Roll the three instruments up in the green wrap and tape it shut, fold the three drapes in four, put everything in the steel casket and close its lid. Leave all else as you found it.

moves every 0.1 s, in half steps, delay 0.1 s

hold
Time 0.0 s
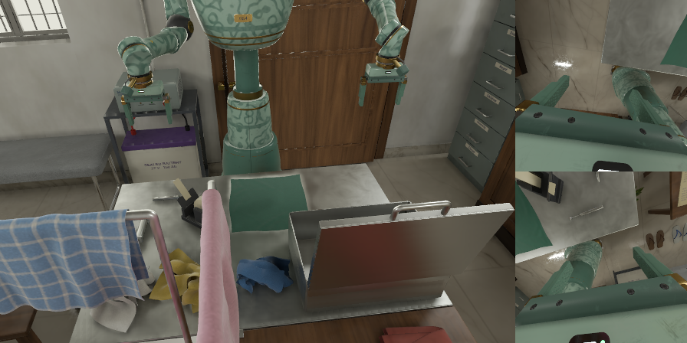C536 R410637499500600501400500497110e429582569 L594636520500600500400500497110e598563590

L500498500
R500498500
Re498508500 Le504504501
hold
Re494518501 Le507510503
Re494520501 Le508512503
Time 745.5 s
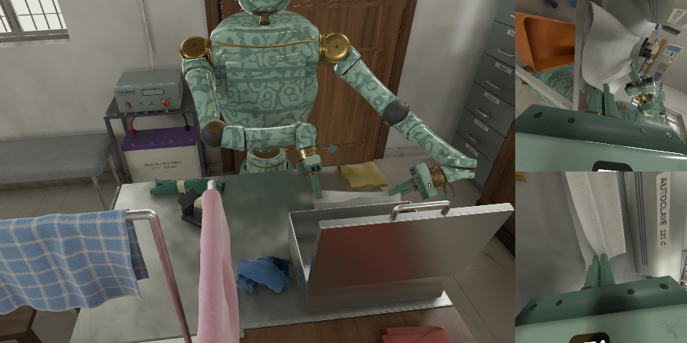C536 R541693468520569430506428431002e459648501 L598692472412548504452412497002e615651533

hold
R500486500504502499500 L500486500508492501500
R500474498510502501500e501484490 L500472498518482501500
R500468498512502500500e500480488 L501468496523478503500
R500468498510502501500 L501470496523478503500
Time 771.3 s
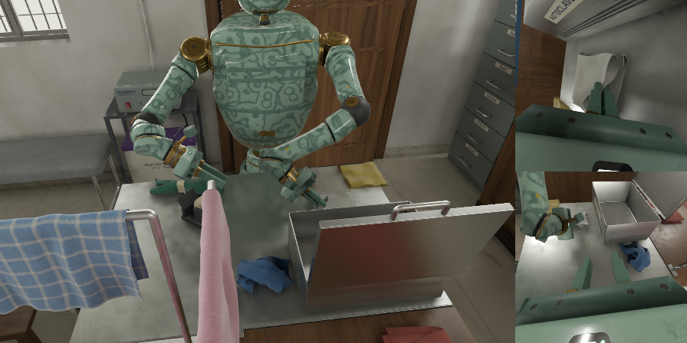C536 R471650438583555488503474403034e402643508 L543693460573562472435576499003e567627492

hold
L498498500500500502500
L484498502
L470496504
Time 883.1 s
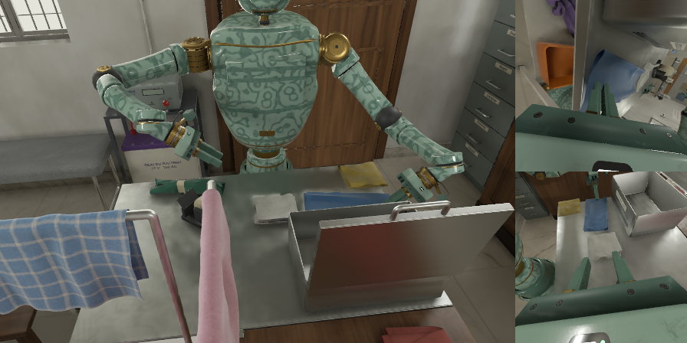C536 R466650463582557494503486401040e376609521 L592695460426566491433425498004e609656533

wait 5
L500502500
hold
L500502502
hold
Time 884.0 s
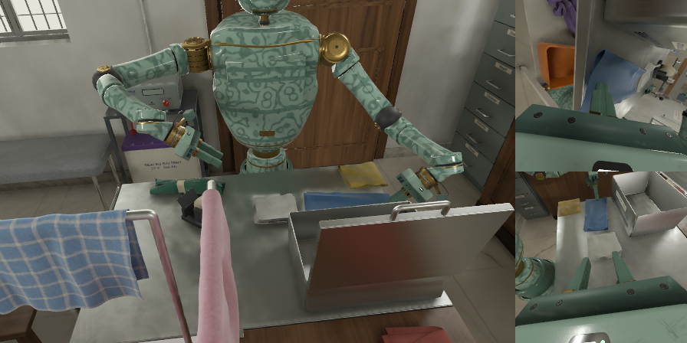C536 R466650463582557494503486401040e376609521 L592695460426567491433426498000e609656533

hold
L500502502500502500500
hold
L504500501500500500500
L510502501
L514502500
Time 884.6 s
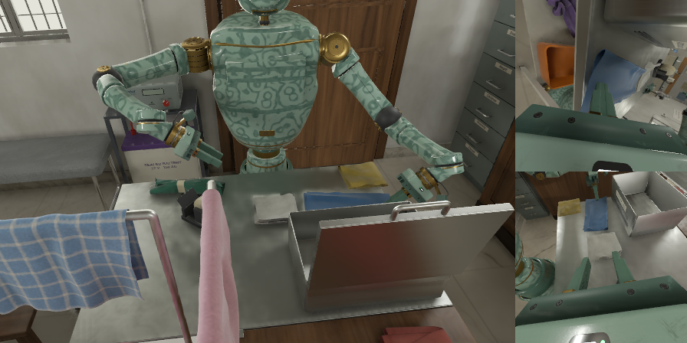C536 R466650463582557494503486401040e376609521 L592695460426567491433426498000e609656533

L514500500
L514500500
L514502502
L514500502
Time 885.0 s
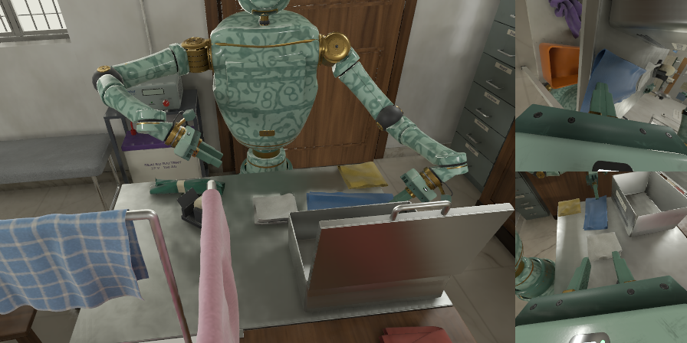C536 R466650463582557494503486401040e376609521 L595695460426567491433426498000e610655532

L514500500
L510502499
hold
L502500502
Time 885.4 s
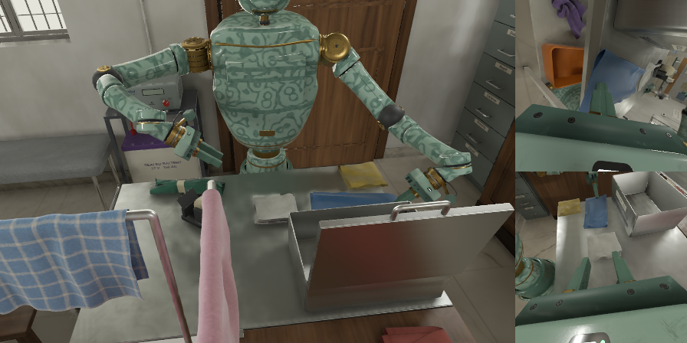C536 R466650463582557494503486401040e376609521 L598695459426566491433425498000e611654531

hold
hold
hold
L508480501500500500510
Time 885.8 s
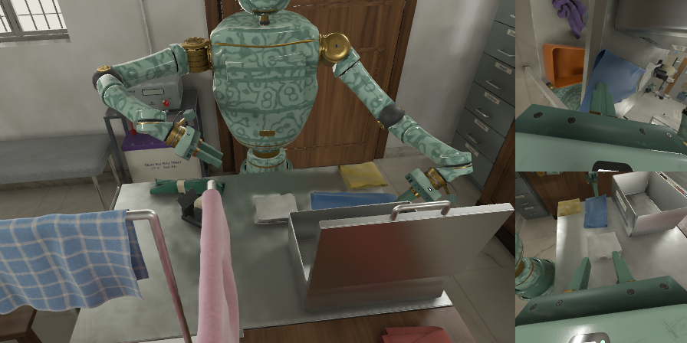C536 R466650463582557494503486401040e376609521 L598695460426567491433426498000e611653531

L518462501498498500515
L526468500493492507500
L531488502490486518508
L533500503489484522500
